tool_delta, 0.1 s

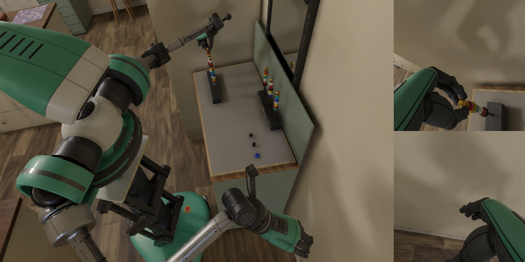R 117 707 183, 0 100 0, 97 0 -23, 96, tips 15 -12 123, 21 106 124, 4 106 125, -13 107 122, -28 104 102. L -57 825 1225, 0 100 0, 67 0 -74, 9, tips 16 -35 124, 24 -61 125, 6 -59 125, -10 -40 63, -21 -40 57. Base. Camera 1865, -11 78 61, 99 14 0

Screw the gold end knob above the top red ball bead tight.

R500500501 L500500500500500538491t500491497i499504499m500504498r500500498l501499498 B500500500
